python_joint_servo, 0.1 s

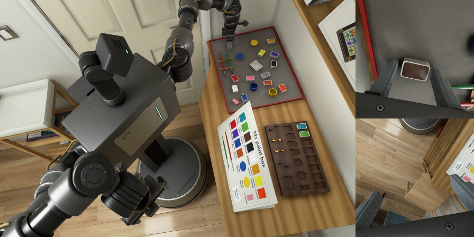R joints 143 26 -90 120 -84 52 -172, 354 -153 491, 0 0 -100, 0 100 0, 110. L joints 92 127 -123 74 -59 7 -103, -52 767 31, -1 0 -100, 60 -80 0, 54. Torso joints 790. Base. Camera 533 -78 1178, -39 21 -90, 73 67 -16
right.servo_j([2.490, 0.450, -1.573, 2.101, -1.461, 0.912, -3.007])
right.gripper.move(0.110)
left.servo_j([1.606, 2.214, -2.150, 1.297, -1.036, 0.117, -1.804])
left.gripper.move(0.054)
torso.move(0.790)
base.move(0.000, 0.000, 0.000)

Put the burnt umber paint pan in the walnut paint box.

right.servo_j([2.496, 0.449, -1.574, 2.094, -1.466, 0.918, -3.016])
left.servo_j([1.607, 2.218, -2.140, 1.300, -1.044, 0.111, -1.806])
torso.move(0.787)
